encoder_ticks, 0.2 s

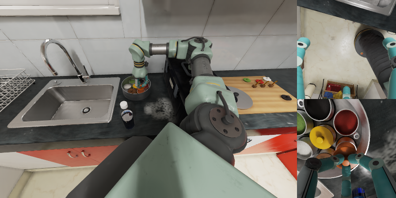R joints 100 66 -103 100 -119 103 16, 466 -411 101, 0 0 -100, -97 25 0, 9, tips 0 -14 145, 11 6 145, -11 6 145. L joints 136 22 -113 62 -102 135 -104, 521 191 435, 0 0 -100, 0 -100 0, 142, tips 0 82 147, 71 -41 147, -71 -41 147. Torso joints 353. Base. Head -48 48. Camera 79 -60 545, 45 -50 -75, -74 -67 0
3187,2800,875,3190,695,3216,2232,9,0,-14,145,11,6,145,-11,6,145,3590,2303,760,2757,886,3586,869,142,0,82,147,71,-41,147,-71,-41,147,353,0,0,2048,1503,2594

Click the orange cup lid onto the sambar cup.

3145,2797,877,3185,693,3173,2253,0,0,1,137,-8,-7,131,6,-5,134,3590,2303,760,2757,886,3586,869,142,0,82,147,71,-41,147,-71,-41,147,353,0,0,2048,1503,2594
